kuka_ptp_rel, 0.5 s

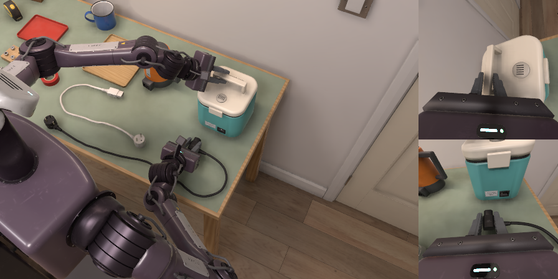R joints 19 35 -75 109 43 -46 -149, 498 -47 50, 85 16 -50, 19 -98 0, 26. L joints 67 26 -75 82 -33 -29 -158, 686 -24 187, 68 -43 -59, -69 -12 -71, 21. Torso joints 747. Camera -28 -491 1230, 41 30 -86, 60 -80 1

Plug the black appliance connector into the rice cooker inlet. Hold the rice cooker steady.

R: PTP_REL {A1 -0.06, A2 6.29, A3 5.30, A4 0.46, A5 -9.34, A6 1.65, A7 8.44}
R: GRIP(0.0)
L: GRIP(0.5)
